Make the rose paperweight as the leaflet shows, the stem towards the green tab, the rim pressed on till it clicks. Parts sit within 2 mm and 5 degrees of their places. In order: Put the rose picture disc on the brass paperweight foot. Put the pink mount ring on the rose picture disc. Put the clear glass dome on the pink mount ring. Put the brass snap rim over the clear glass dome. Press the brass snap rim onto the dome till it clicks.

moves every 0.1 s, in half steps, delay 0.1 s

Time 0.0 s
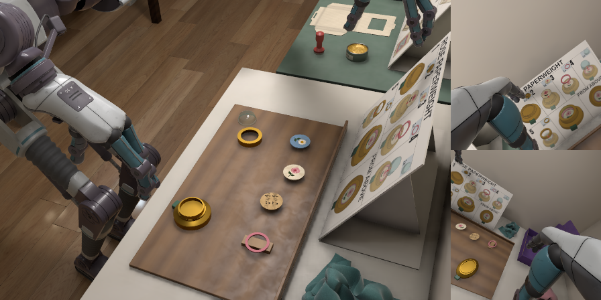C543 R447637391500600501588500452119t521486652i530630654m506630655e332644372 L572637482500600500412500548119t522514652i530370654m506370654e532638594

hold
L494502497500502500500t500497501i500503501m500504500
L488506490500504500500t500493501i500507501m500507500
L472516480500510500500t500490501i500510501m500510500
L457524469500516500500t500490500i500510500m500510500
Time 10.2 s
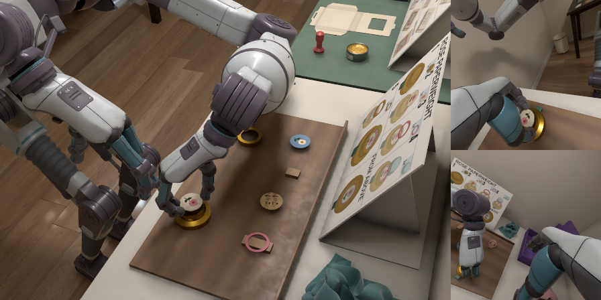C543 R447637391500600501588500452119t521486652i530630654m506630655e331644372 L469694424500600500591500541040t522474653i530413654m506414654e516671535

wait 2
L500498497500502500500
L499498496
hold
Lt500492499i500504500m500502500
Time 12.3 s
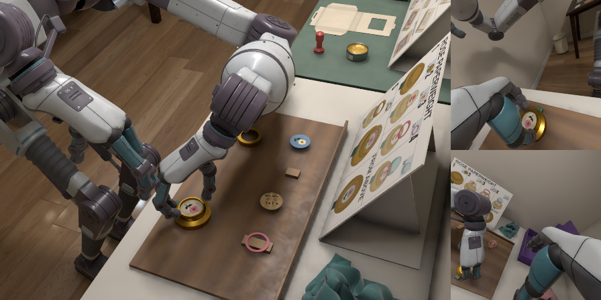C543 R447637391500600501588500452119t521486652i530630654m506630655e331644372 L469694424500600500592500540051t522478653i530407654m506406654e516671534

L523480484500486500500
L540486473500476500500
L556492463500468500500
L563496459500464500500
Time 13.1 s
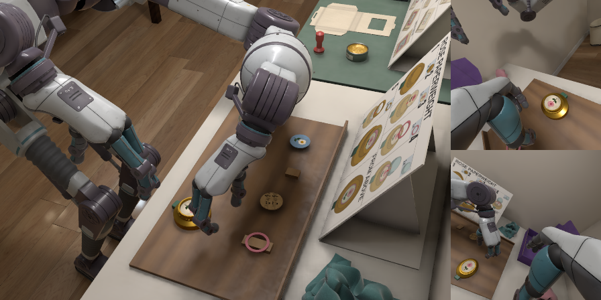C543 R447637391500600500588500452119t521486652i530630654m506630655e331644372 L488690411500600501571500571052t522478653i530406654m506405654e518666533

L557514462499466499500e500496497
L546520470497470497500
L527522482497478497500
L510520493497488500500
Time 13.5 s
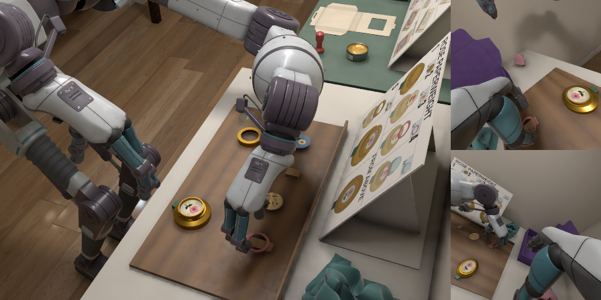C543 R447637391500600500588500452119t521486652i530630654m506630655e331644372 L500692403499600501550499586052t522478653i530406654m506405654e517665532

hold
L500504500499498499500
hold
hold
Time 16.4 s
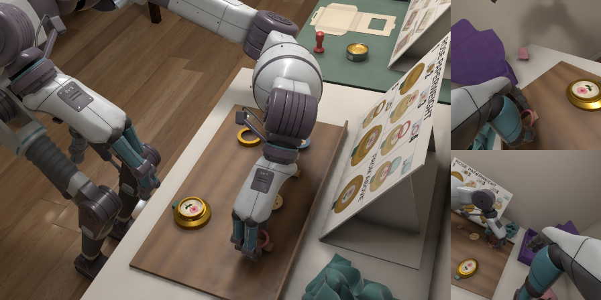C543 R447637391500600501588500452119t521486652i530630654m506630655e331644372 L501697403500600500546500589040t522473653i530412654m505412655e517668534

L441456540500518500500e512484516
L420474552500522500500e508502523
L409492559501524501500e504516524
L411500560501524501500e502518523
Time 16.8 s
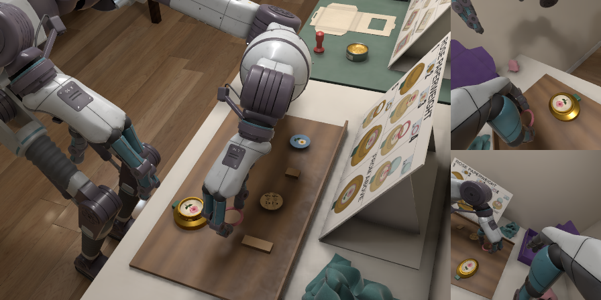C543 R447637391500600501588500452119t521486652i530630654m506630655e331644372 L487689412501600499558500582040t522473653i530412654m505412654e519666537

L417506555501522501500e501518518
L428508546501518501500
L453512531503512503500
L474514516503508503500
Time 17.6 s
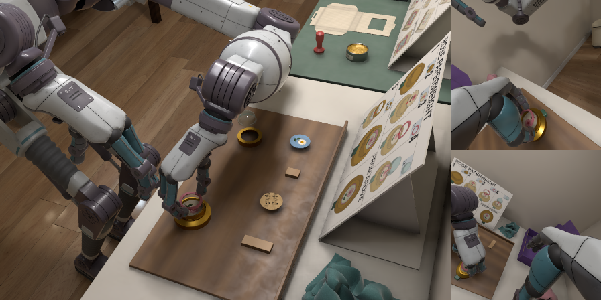C543 R447637391500600501588500452119t521486652i530630654m506630655e331644372 L469692424500600500571500571040t522473653i530412654m505412654e519672542

hold
L500504503
L498508504
L500508503
L500506500
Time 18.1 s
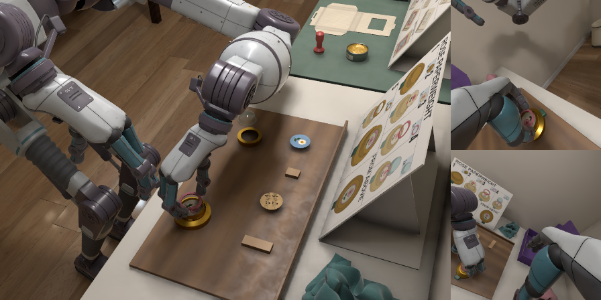C543 R447637391500600501588500452119t521486652i530630654m506630655e331644372 L469693425500600500571500571040t522473653i530412654m505412654e519672543

L500506500
L500506500t501491499
L500500500
hold
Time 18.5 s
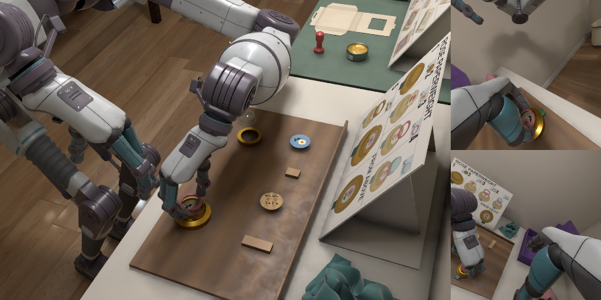C543 R447637391500600501588500452119t521486652i530630654m506630655e331644372 L469694425500600500571500571040t522473653i530412654m505412654e519673543

hold
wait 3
L500498497
L500498494
hold
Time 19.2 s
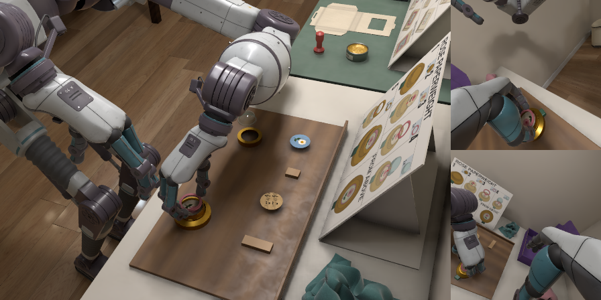C543 R447637391500600501588500452119t521486652i530630654m506630655e331644372 L469694424500600500571500571040t522473653i530412654m505412654e519673543

Lt501493499i500504499m500503499
Lt500498500i500501500m500501500
Lt500501500i500499500m500499500
L500502500
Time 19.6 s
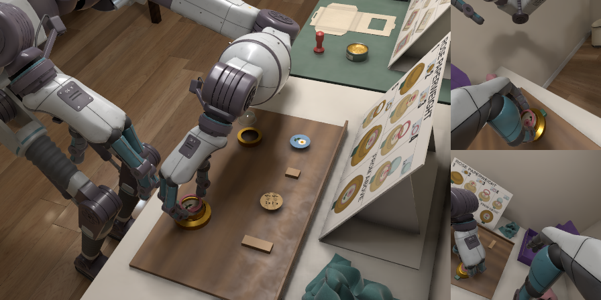C543 R447637391500600501588500452119t521486652i530630654m506630655e331644372 L469694424500600500571500571041t522474653i530412654m505412655e519673542

Li500499500m500499500
Lt500501500i500499500m500499500
Lt500503500i500497500m500497500
Lt500504500i500496500m500496500
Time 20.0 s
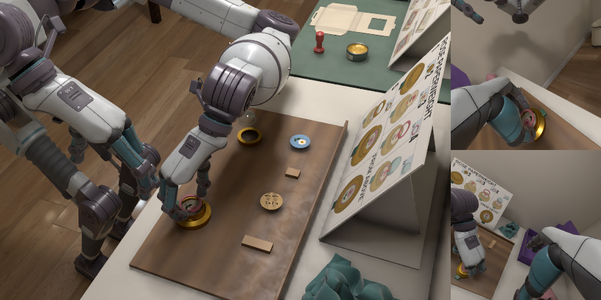C543 R447637391500600501588500452119t521486652i530630654m506630655e331644372 L469694424500600500571500571044t522475653i530410654m505410655e519673542

Lt500503500i500498500
Lt500501500i500499500
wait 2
L500490503t500499500
L503482509
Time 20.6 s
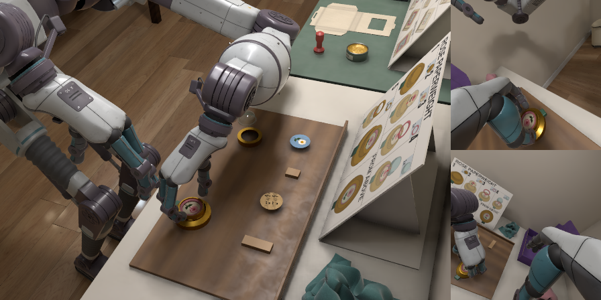C543 R447637391500600501588500452119t521486652i530630654m506630655e331644372 L469694424500600500571500571051t522478653i530407654m505407655e519673542

L513480529
L523484553500502500500
L531490576500504500500
L536496587500504500500
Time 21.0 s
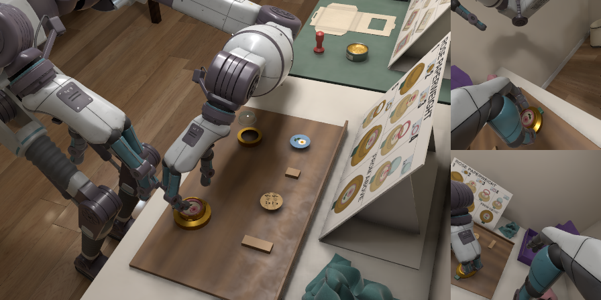C543 R447637390500600501588500452119t521486652i530630654m506630655e331644372 L471690430500600500571500571050t522477653i530407654m505407655e521672548

L539498593500504500500e518500591
L539500593503504500500e516496592
L539500593503504500500e511498592
L539502593501504501500e506500594
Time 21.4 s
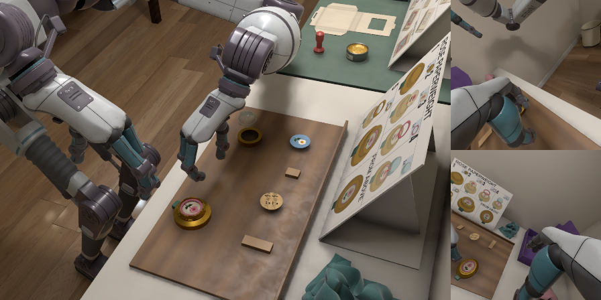C543 R447637391500600501588500452119t521486652i530630654m506630655e331644372 L479689449501600499573500569050t522477653i530407654m505407655e524672567

L540500594501504501500
L540500594501504501500
L539500596503504500500
L537500594503504500500
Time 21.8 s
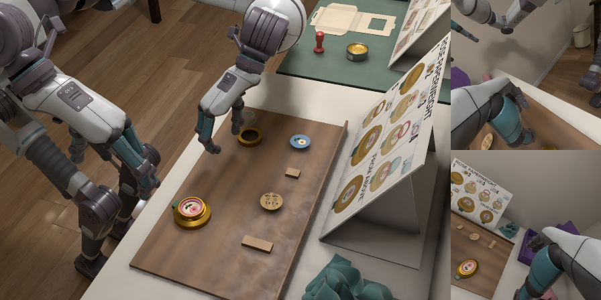C543 R447637391500600501588500452119t521486652i530630654m506630655e331644372 L487689470501600499575501566050t522477653i530407654m505407655e525672588

L539502593501504501500e488486592
L539504590501504501500e485484592
L535506580e484486582
L527512566503502500500e484490565
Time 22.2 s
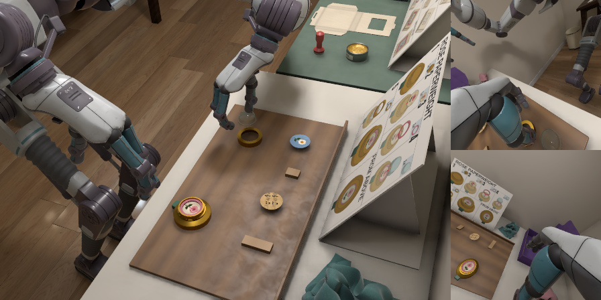C543 R447637391500600501588500452119t521486652i530630654m506630655e331644372 L495690490501600499577500564050t522477653i530407654m505407655e522670609

L517516541
L511516520503502500500
hold
L501504501
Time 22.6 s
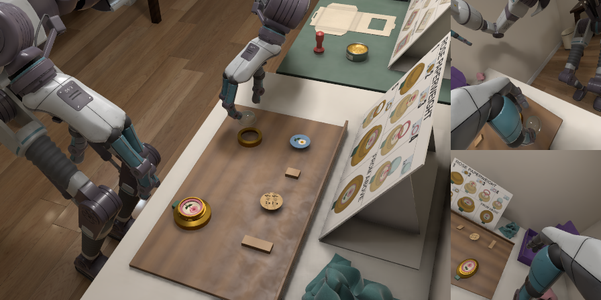C543 R447637391500600501588500452119t521486652i530630654m506630655e331644372 L499692500501600499577500563050t522477653i530407654m505407655e519669619

hold
hold
L501516501
L501532501
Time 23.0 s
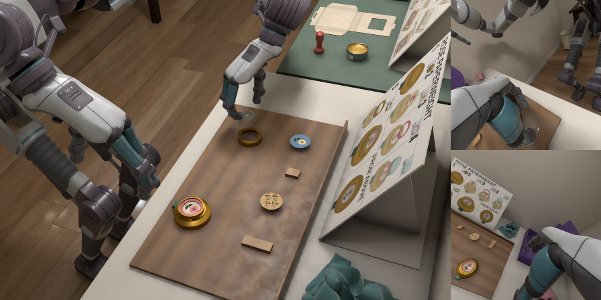C543 R447637391500600501588500452119t521486652i530630654m506630655e331644372 L500693500501600500578500563050t522477653i530407654m505407655e519669619

L501536501
L500530500
L500522500
L500514500
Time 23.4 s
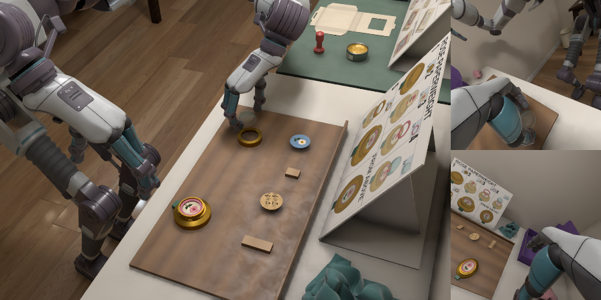C543 R447637391500600501588500452119t521486652i530630654m506630655e331644372 L500700500500600500578500563050t522477653i530407654m505407655e518672620

hold
Lm501500500
Li499500500
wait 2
L500498500
L500494500t500498500i500501500m500502500
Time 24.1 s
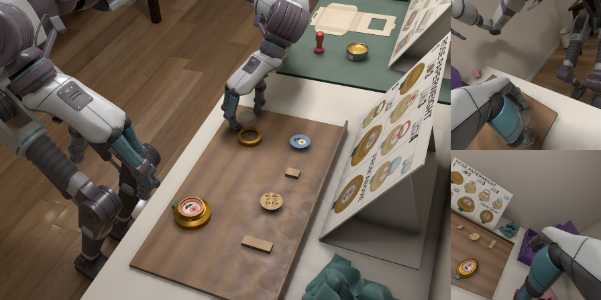C543 R447637391500600501588500452119t521486652i530630654m506630655e331644372 L500701500500600500578500563050t521477653i530407654m506407655e517673621

L500492500t500495500i500504500m500505500
L500496500t500495500i500504500m500505500
Lt500495500i500504500m500505500
Lt500496500i500504500m500505500
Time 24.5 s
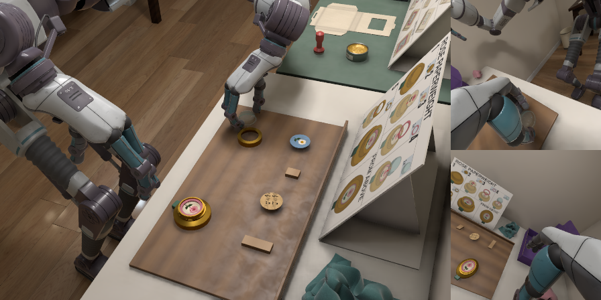C543 R447637391500600501588500452119t521486652i530630654m506630655e331644372 L500700500501600500578500563042t522473653i529410654m506411655e517672621

Lt500496500i500504500m500505500
Lt500496500i500504500m500499500
Lt500501499i500504500
Lt500497499i500501500m500502499
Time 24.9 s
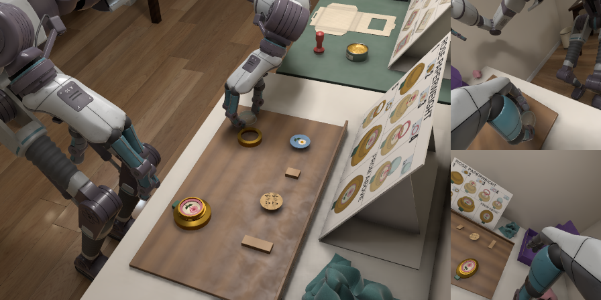C543 R447637391500600501588500452119t521486652i530630654m506630655e331644372 L500700500500600500578500563035t522470654i529414655m506414655e517673621

Lt500492498i500504499m500505499
Lt500490499
Lt501490498i500504499m500504499
Lt501490498i500505499
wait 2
L500490500
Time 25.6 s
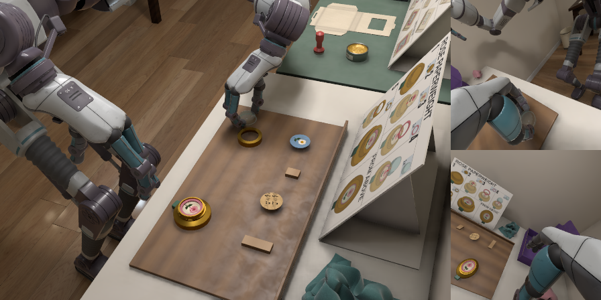C543 R447637391500600501588500452119t521486652i530630654m506630655e331644372 L500700500501600500578499563033t522469653i530416654m506415655e517672621

L500476497
L493460484
L485452467499498501500e519484462
L473460440t500489498i500506499m500505499e524490435
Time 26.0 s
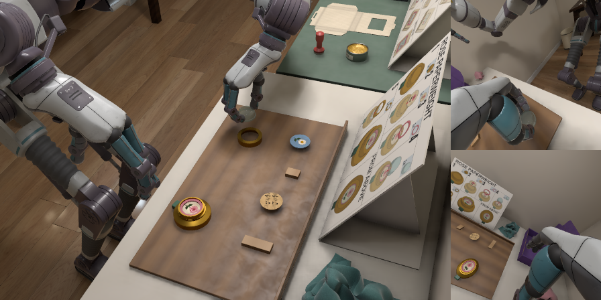C543 R447637391500600500588500452119t521486652i530630654m506630655e331644372 L499694498500600500577500563033t522469653i530416654m506415655e519671619

L465474417500496500500t500488497i500507498
L460488406t501486497i500508498m500506498
L460496403500496500500
L458500404500496500500
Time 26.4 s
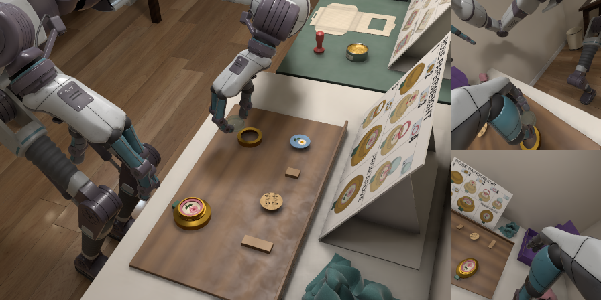C543 R447637390500600500588501452119t521486652i530630654m506630655e332644372 L491689480500600500576500565033t522469653i530416654m506415655e524671601

L458500404499496499500e507504403
L458500404497496500500e502500404
L458500404497496500500e497500404
L460500403499496499500e492500402
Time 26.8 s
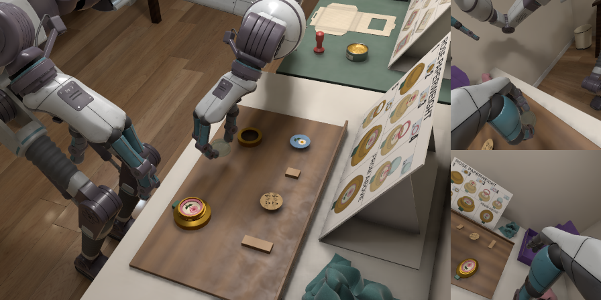C543 R447637391500600500588500452119t521486652i530630654m506630655e332644372 L483689459499600501574500567033t522469653i530416654m506415655e525672579

L460498403499496499500e490498402
L458500404497496500500e485498406
L460502406497496500500e484498410
L464504416497496500500e482498420
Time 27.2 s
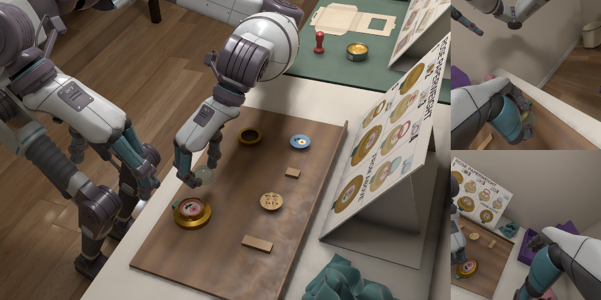C543 R447637391500600500588500452119t521486652i530630654m506630655e331644372 L474689438500600501572500569033t522469653i530416654m506415655e523671557

L471506429
L480506453
L489510474499498499500
hold
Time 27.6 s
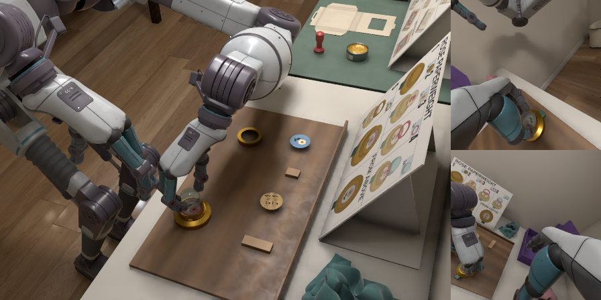C543 R447637390500600500588500452119t521486652i530630654m506630655e332644372 L468691425500600501571500570033t522469653i530416654m506415655e520671543

L500502497497500500500
hold
hold
L501502501
L503506500
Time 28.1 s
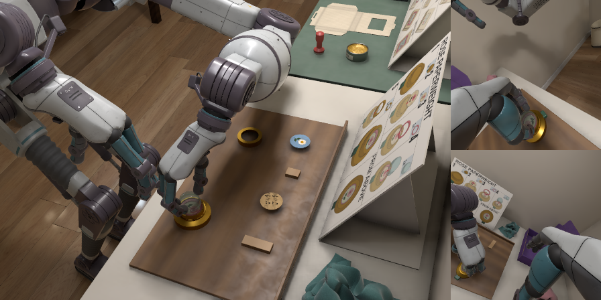C543 R447637391500600501588500452119t521486652i530630654m506630655e331644372 L468691424500600500571500571033t522469653i530416654m506415655e519671542

L503510500
L501510499
L500508500
L500508500t500490498i500505499m500504499
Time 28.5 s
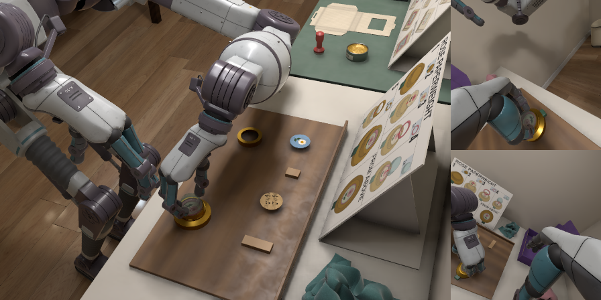C543 R447637391500600501588500452119t521486652i530630654m506630655e331644372 L469693424500600500571500571033t522469653i530416654m506415655e519672542

Lt500497500i500502500m500502500
Lt500501500i500499500m500499500
hold
Lt500501500i500499500
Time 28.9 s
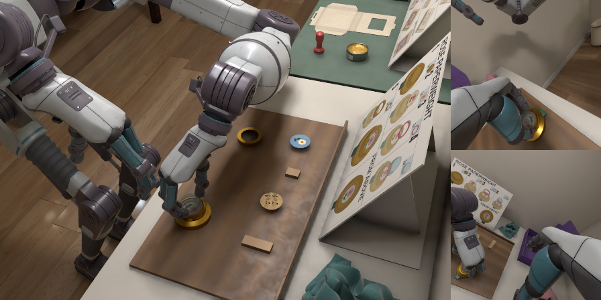C543 R447637391500600501588500452119t521486652i530630654m506630655e331644372 L468693424500600500571500571034t521470653i530415655m506414655e519673542

Lt500501500i500499500m500499500
Lt500503500i500497500m500497500
Lt501503500
Li500499500
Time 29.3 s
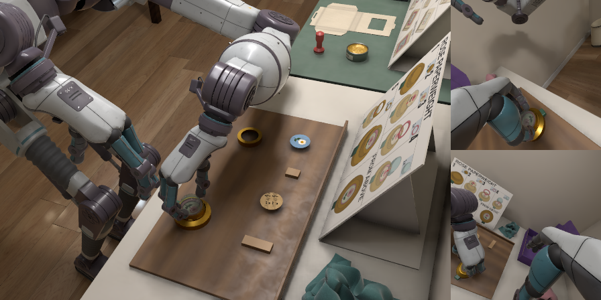C543 R447637391500600501588500452119t521486652i530630654m506630655e331644372 L469694424500600500571500571039t521472653i530412654m506412655e519673542

Lm500498500
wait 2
Lt499500500
Li500499500m500501500
hold
L500498500t500502500i500497500m500499500
L500490500t500505500i500494500m500495500
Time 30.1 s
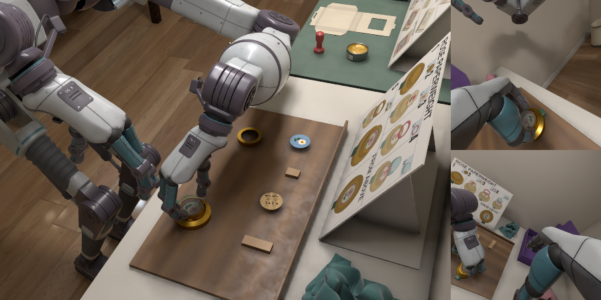C543 R447637391500600501588500452119t521486652i530630654m506630655e331644372 L469694424500600500571500571042t521473653i530411655m506410655e519673542

L500478503t500509500i500492500m500492500
L508464517t500509500i500492500m500492500
L519456534
L534464559
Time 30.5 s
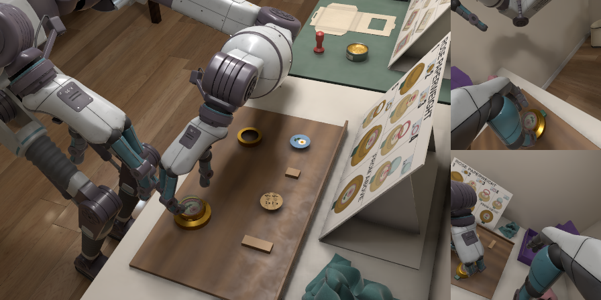C543 R447637390500600501588500452119t521486652i530630654m506630655e331644372 L470688427500600500571500571060t521482653i530402655m505402655e520671543

L546478580e525490581
L552492592e523496594
L553498593e518500597
L552502592
